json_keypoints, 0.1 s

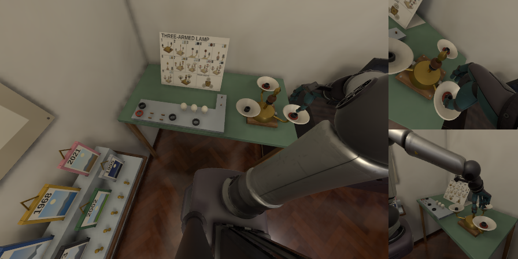R 467 -242 974, 1 -1 -100, 100 4 1, 55, tips 15 12 124, 24 81 125, 7 81 125, -10 39 63, -22 40 56. Base. Camera 7 162 1427, 49 7 -87, 14 -99 0
{"arm": {"points": [466.3, -240.2, 1093.7, 430.0, -243.4, 973.5, 504.5, -240.3, 974.0], "thumb": [15.3, 11.7, 124.4], "index": [24.2, 81.2, 125.4], "middle": [6.6, 81.4, 125.0], "ring": [-9.6, 39.3, 62.8], "little": [-21.9, 39.7, 55.9]}, "base": [0.0, 0.0, 0.000]}

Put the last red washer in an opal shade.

{"arm": {"points": [462.3, -176.4, 1115.3, 426.9, -185.2, 995.0, 499.4, -168.6, 995.5], "thumb": [15.3, 12.3, 124.5], "index": [24.1, 81.4, 125.4], "middle": [6.6, 81.5, 124.9], "ring": [-9.6, 39.3, 64.2], "little": [-21.6, 39.8, 56.5]}, "base": [-0.1, -0.1, 0.000]}
